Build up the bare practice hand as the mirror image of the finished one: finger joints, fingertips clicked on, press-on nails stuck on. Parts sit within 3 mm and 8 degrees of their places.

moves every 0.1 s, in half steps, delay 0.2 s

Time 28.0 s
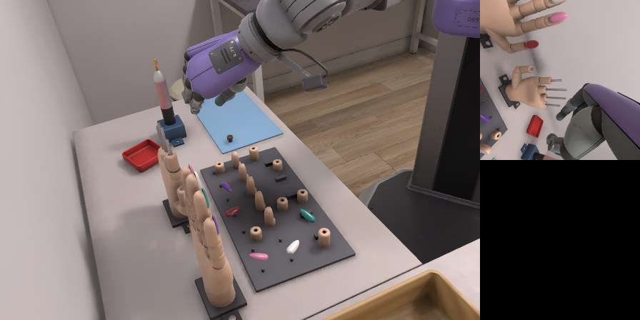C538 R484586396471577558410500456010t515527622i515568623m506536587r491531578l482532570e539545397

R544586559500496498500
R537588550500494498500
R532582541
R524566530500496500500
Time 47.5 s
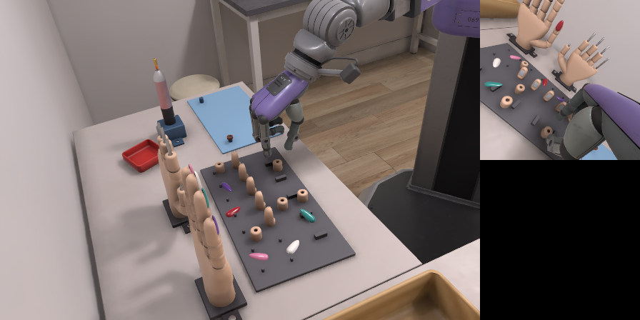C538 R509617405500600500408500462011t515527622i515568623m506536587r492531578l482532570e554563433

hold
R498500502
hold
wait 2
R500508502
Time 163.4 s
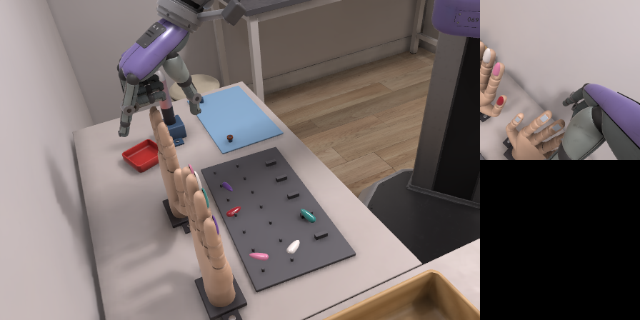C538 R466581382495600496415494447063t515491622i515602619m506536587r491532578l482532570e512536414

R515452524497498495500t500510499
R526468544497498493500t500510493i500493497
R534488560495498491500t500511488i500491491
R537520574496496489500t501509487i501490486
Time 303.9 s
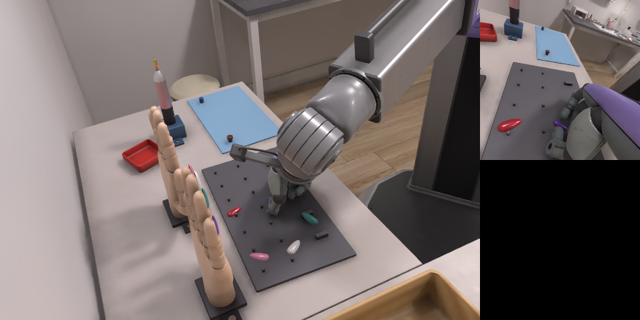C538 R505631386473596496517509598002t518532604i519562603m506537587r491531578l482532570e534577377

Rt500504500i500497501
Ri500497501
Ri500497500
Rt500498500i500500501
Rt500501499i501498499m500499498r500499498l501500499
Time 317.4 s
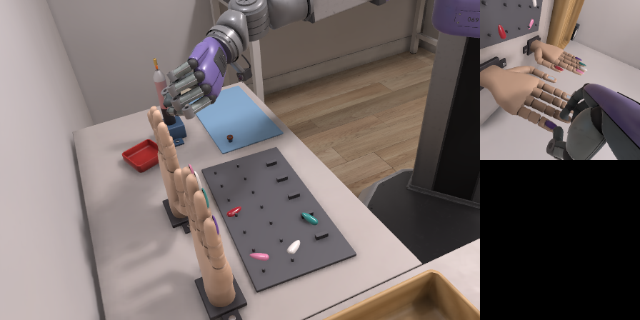C538 R465585395409531473528498404003t518532605i518564605m506536585r492532578l482532570e525563444

hold
hold
R506496503496504497500t500498500i500502500
R512494502492506497500t500494501i499506500
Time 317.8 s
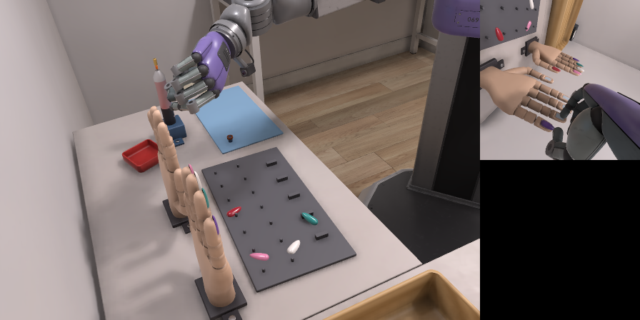C538 R466584396409531473528498404004t518531604i518564605m506536587r492532578l482532570e526562445

R516498498487512492500t499491501i499509500
R519502497483518489500t498490502i498511500
R521506493478524485500t498489502i498511502
R522510489476524482500t498489506i498511507
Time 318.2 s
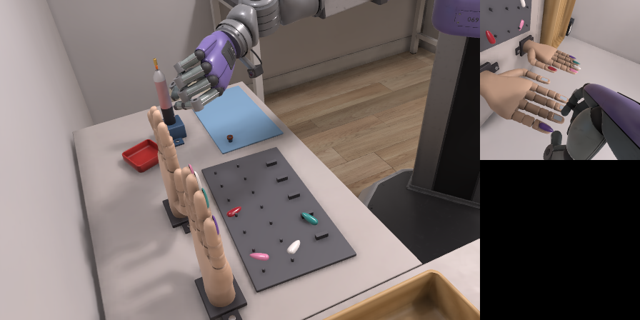C538 R468583396409533476522490403015t517524605i517571605m506536587r492532578l482532570e529563444

R522512487474526482500t499488511i499511512
R520512489474526482500t499489513i499507514
R520512487477526480500t500493509
R518512487477524480500i500503504
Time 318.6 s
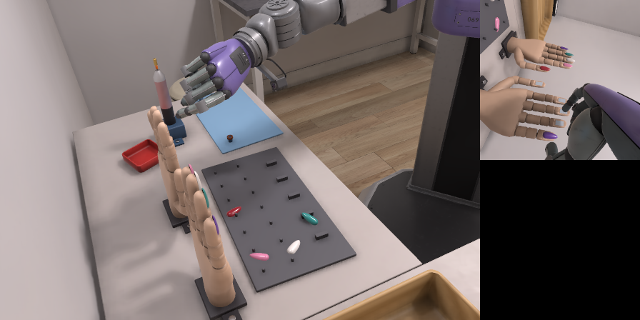C538 R472586394410541486502472404036t515510614i515586615m506536587r492532578l482532570e537565440

R518512487477524480500
R516514488477526480500
R516512488477526480500
R516512486477526480500
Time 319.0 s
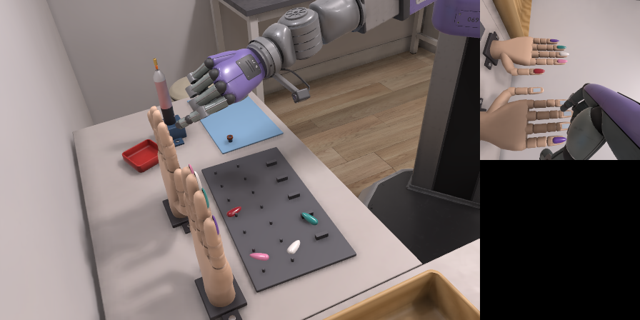C538 R476589392415552494481458411042t515506620i515590622m506536587r492532578l482532570e543567434

R516514486477526480500
R514514488477526478500
R514514488477526478500
R514514488479526479500
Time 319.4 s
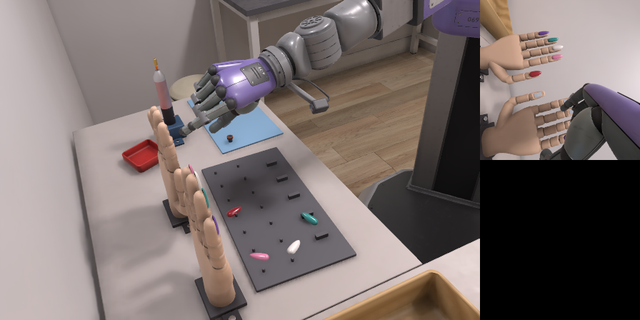C538 R479593389423564499458448425043t515505620i515590622m506536587r492532578l482532570e548568427

R514514486479526479500
R514514488479526479500
R514514488479528479500
R514514488481528479500
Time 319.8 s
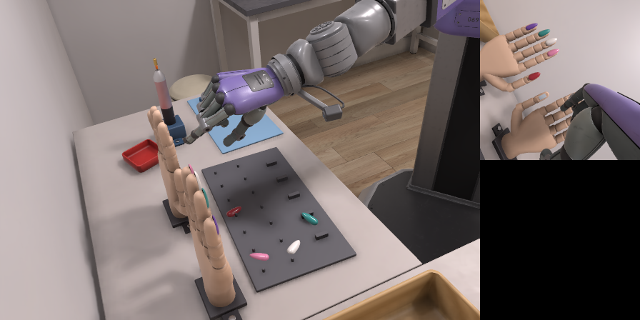C538 R483596386434575502438446443043t515505620i515590622m506536587r492532578l482532570e551568420

R512514488481528479500
R512516490481528479500
R512516490481528477500
R512516490483528477500
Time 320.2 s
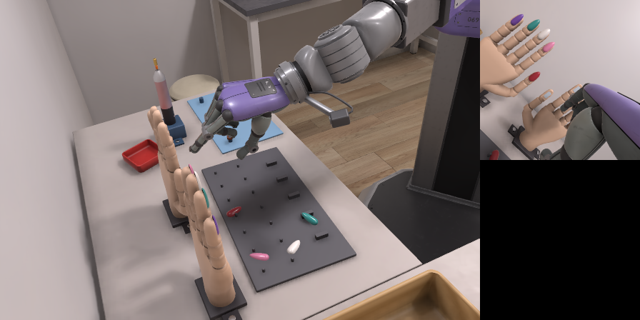C538 R486600384446584502420450465043t515505620i515590622m506536587r492532578l482532570e552567413

R512514490483528477500
R512514490485530478500
R510516489485530478500
R510518489485530478500
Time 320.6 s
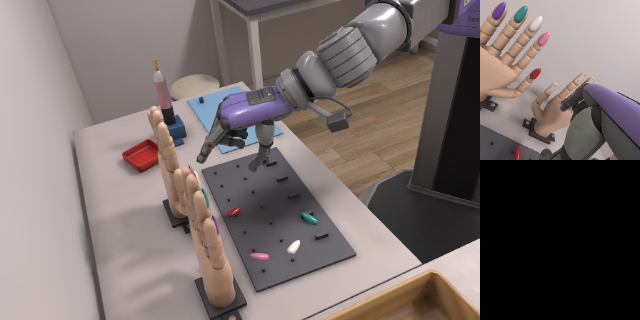C538 R489604381461592500409461488043t515505620i515590622m506536587r492532578l482532570e552565406

R510518489487530476500
R510516489487530476500
R510516489489530476500
R509516491490532474500
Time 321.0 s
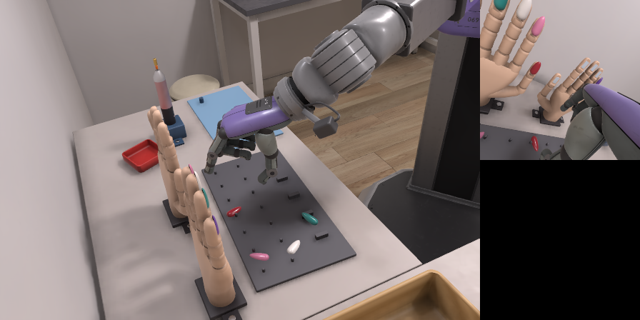C538 R491608379476597498403477512043t515505620i515590622m506536587r492532578l482532570e549563399

R507516491492532474500
R507518491494530475500
R507518493494530475500
R507518493494530475500
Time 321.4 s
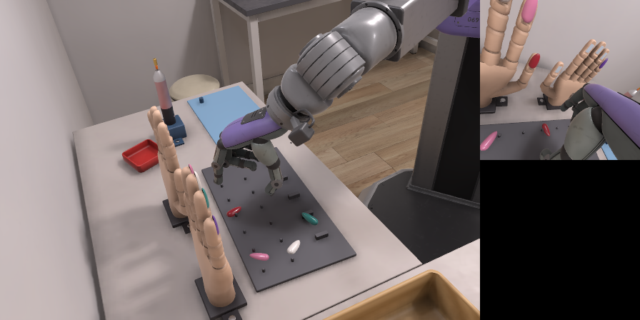C538 R494612377493600495406495534043t515505620i515590622m506536587r492532578l482532570e543561392

R505518495495528477500
R505516497499526480500
R502512498498520484500
R500506498500512488500
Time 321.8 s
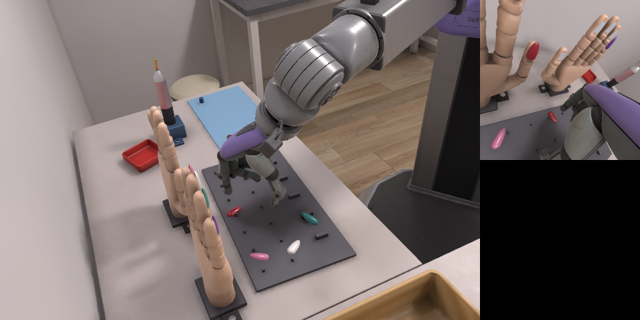C538 R495616375508599491416511552043t515505620i515590622m506536587r492532578l482532570e536561386

R500502500
R502500502500502498500
R502498502
hold
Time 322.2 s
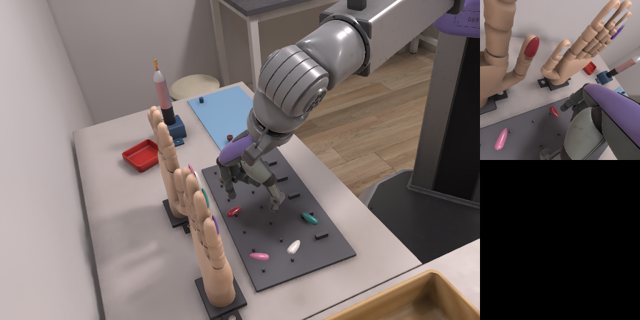C538 R496618374514599490421517559043t515505620i515590622m506536587r492532578l482532570e531561383

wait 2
R500508502
R500518502
R502524502498498500500
R502524500
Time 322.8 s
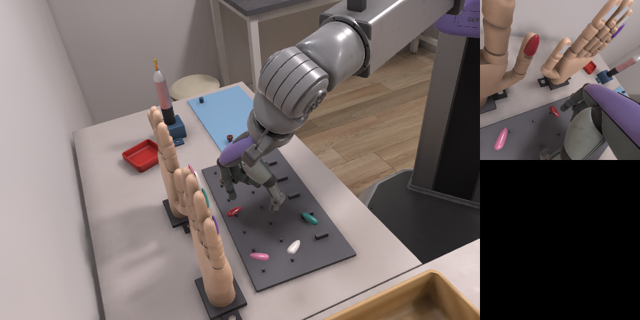C538 R496619375514599490421517559043t515505620i515590622m506536587r492532578l482532570e531562384

R502518502500500500500
R500512500
R500506502
R502504502
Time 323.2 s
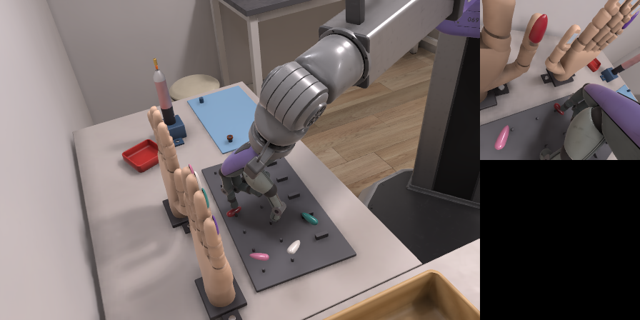C538 R496623375514598490421518559043t515505620i515590622m506536587r492532578l482532570e531566384

R505502505
R509500507
R513500510
R517500511
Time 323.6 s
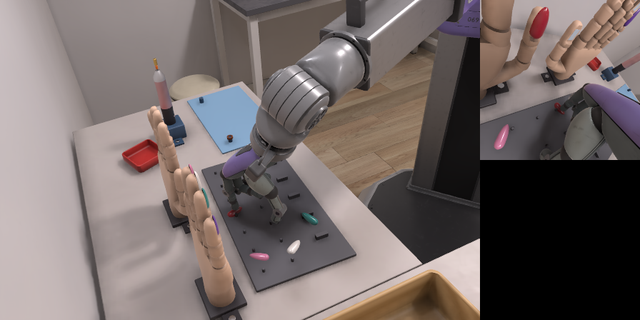C538 R496624375514598490421517559043t515505620i515590622m506536587r492532578l482532570e531567384

R519500507
R522500503
R518500501i500500499
R514498500
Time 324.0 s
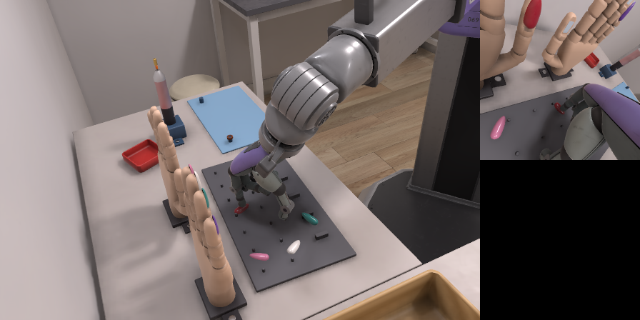C538 R500624376514599490421517559043t515505620i515590622m506536587r492532578l482532570e534567386

R508498501
hold
hold
Ri500500501
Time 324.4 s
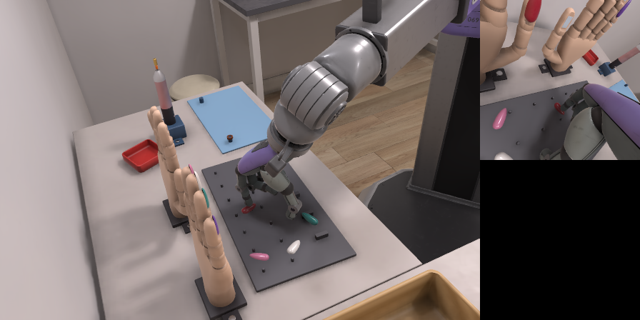C538 R502624376514598490421517559043t515505620i515590621m506536587r492532578l482532570e537567386

hold
R500494502t500503496i500496495
R500486502498502502500t499506490i500493489
R497484508497506506500t500510487i501490484
R494490515494512511500t501511489i502490488
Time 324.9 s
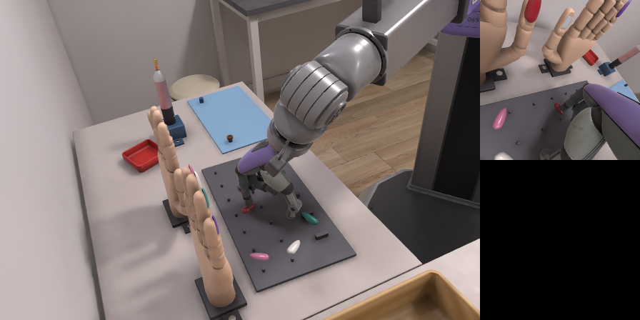C538 R502624376514598490421517559042t515506620i515589621m506536587r492532578l482532570e537567386

R489498523489518517500t502511493i502490494
R486504528487522522500t502510496i502490498
R486508528489524523500t501510498i501490500
R488508525491522519500t500504499i500495500
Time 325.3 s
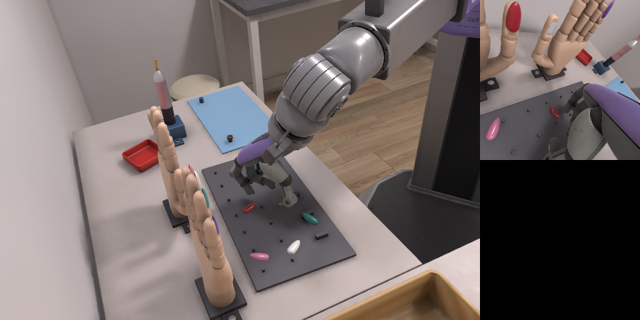C538 R501622378506599485425515564022t516519606i517576606m506536587r492532578l482532570e539566389

R491508517492516515500t500502499i500495499
R492506511492512511500
R495504505497508508500t500501500
Rt500503500i500499500
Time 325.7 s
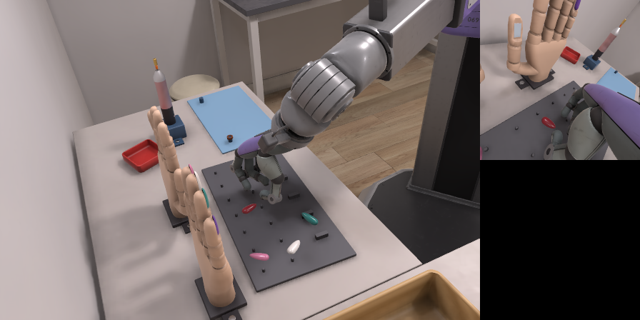C538 R497624383490597477433510574010t517527604i517568606m506536586r492532578l482532570e542570393

Rt500501500
R502498502t500501499i500497499m500499498r500499498l501500499
Rt501500500i500499500m500500501r499500500l500501501
Rt500501500i500499500m500500501
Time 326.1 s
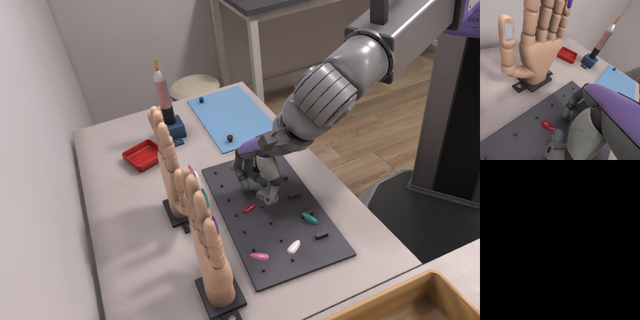C538 R496625383486596477435509576007t517529604i518565605m506536586r492531578l482532570e542571393

Rt500501501i500501501m500501501
R494504497i500501500
R487512490498502500500t500501500l501500500
R484518485
R488520488500502500500
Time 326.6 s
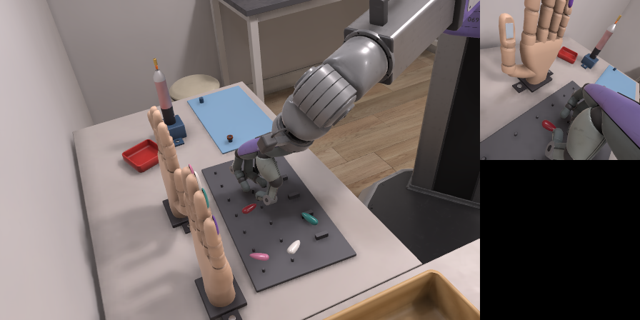C538 R496626383486596477435509576006t517530604i518565605m506536586r491532579l481533571e542571393

R493520495500502500500
R498516500
R500512502
R500510502
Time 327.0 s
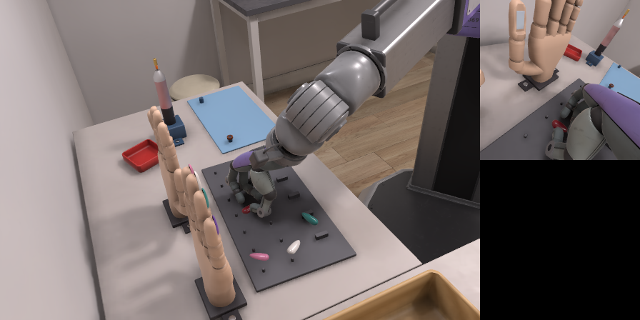C538 R493630381486596476437510577005t517531604i518565605m506536586r491532579l482532570e539575391

hold
R502506500i499501502
Rt500501500i499500502
Rt500505500i500497501
hold
Rt500504500i500497501
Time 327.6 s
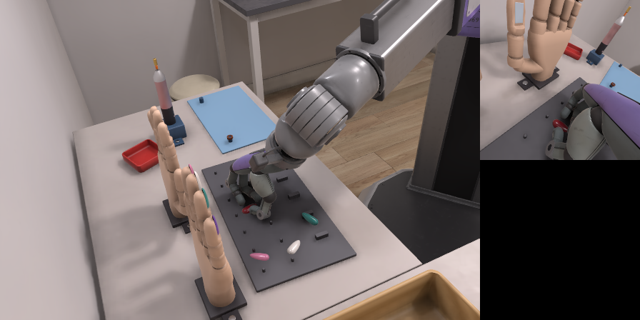C538 R493631381486596476437509577004t517531604i518563603m506536586r491532579l482532570e539576391

Rt500503500i500497501
Ri500497501
Rt500499500i500501501
Rt500500499i500499500m500499499r500499498l501500499
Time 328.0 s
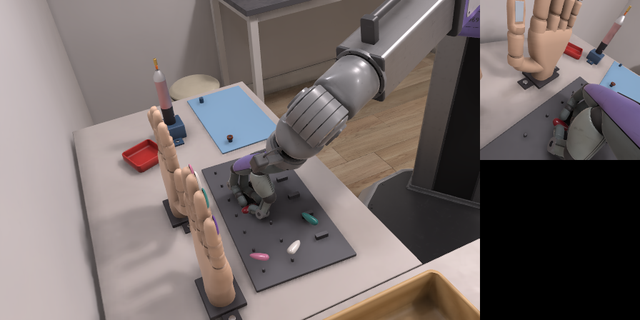C538 R494631381486596476437510577000t518536604i519559603m506536586r491532579l482532570e539577391

Rt500503498i500497499m500498496r501499496l501499496
Rt500504498i500496499l502499496
Rt500505498i501495499m500498496r500499496l502499496
Ri501495498m500498496r500499496l502500496
Rm500498496r500499496l501499496
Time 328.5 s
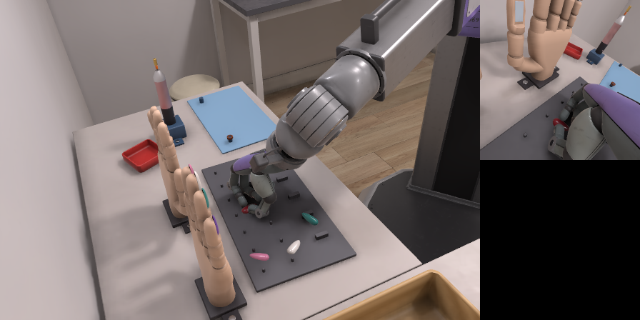C538 R494631381486596476437510577000t518536604i519558603m507535583r492531575l483531567e539577391

Rm500499496r500499496l501499496
Rm500499496r500499496l501499496
Rm500499496r500499496
Rm500499496r500499496l500500498
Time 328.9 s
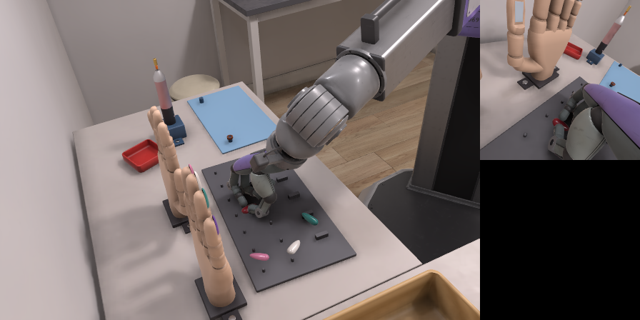C538 R494631381486596476437510577000t518536604i519558603m507533579r492530571l484530562e539576391

Rm500499496r500499496l500501498
Rm500500496r500500496
Rt500503498i501496498
Rm500501499l500500501
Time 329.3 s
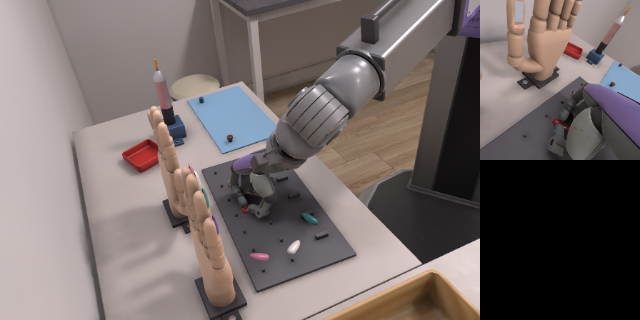C538 R494631381486596476437510577000t518536604i519558603m507532573r492528567l483531558e539576391

Rt500502499i500497499m500501501r500501499l500500502
Rm500501503r500501500l500500503
R498502500t499501499m500501503r500501501l501500504
R500500500m500501503
Rm500500503r499500501l501500503
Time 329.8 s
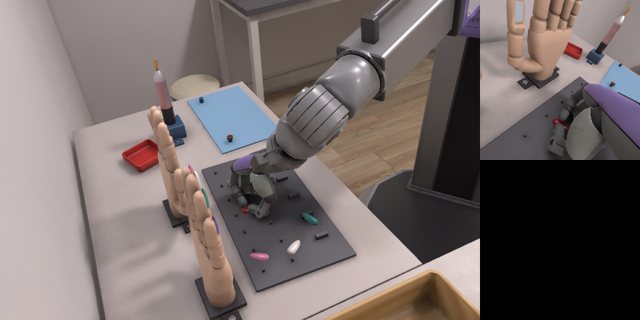C538 R494631381486596476437510577000t518536604i519558603m507533573r492529566l483531558e539576391

R500498500r499500501l500501503
Rm500500502
R500496502t500501499
Rm500501502l501500502
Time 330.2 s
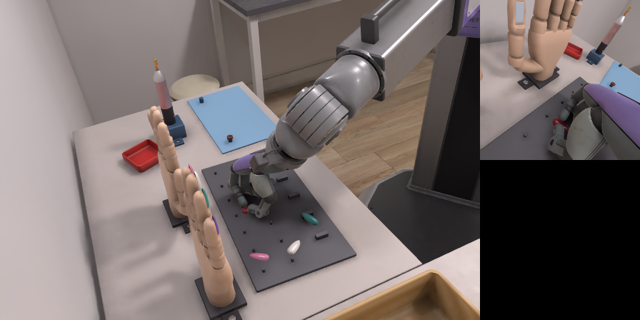C538 R494631381486596476437510577000t518536604i519558603m507533576r492530569l483531561e539576391

R500494502r500499500
R500492500
R502490500
R502486502
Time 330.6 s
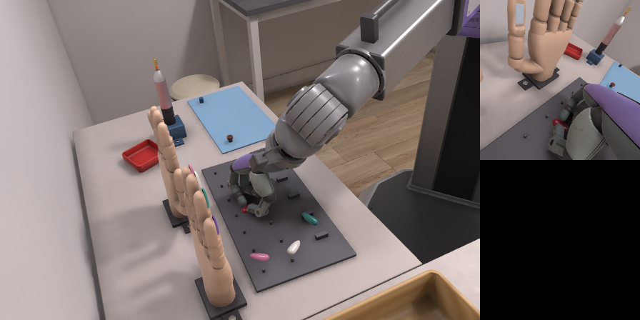C538 R493631381486596476437510577000t518536604i519558604m507534578r492530571l483531563e539576391

R500486502
hold
hold
hold
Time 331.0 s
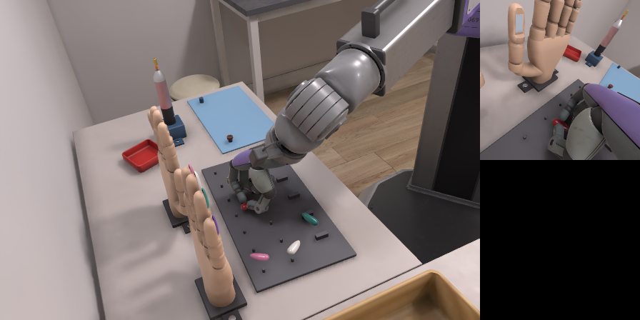C538 R493628381486596476437510577000t518536604i519558604m507534579r492529571l483531563e539574391

R502492500502496502500
R500488500503490505500
R500486500505482509500
R498486502506476511500
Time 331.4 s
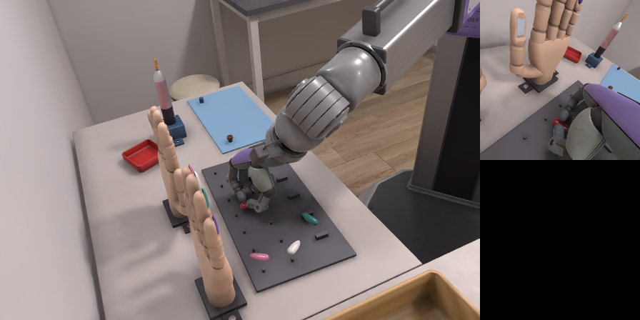C538 R493627380485596477435509576000t518536604i519558604m507534579r492529571l483531563e539574391

R498484500508470513500
R496482499512466514500
R496482497514464516500
R494484497514464516500
